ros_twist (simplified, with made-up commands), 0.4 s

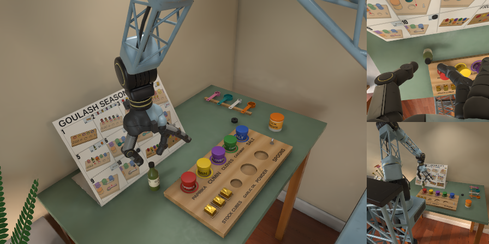R 683 194 151, 1 0 -100, -13 -99 0, 47, tips 0 -36 176, 30 124 157, 0 34 178, -30 124 157. Camera 166 518 686, 60 -55 -58, -70 -72 -5

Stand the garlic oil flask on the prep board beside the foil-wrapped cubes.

twist: {linear: {x: 0.001, y: -0.002, z: -0.019}, angular: {x: 0.00, y: 0.00, z: 0.00}}
gripper: {position: 0.047}
thumb: {thumb_x: 0.000, thumb_y: 0.000, thumb_z: 0.000}
index: {index_x: 0.000, index_y: 0.000, index_z: 0.000}
middle: {middle_x: 0.000, middle_y: 0.000, middle_z: 0.000}
ring: {ring_x: 0.000, ring_y: 0.000, ring_z: 0.000}
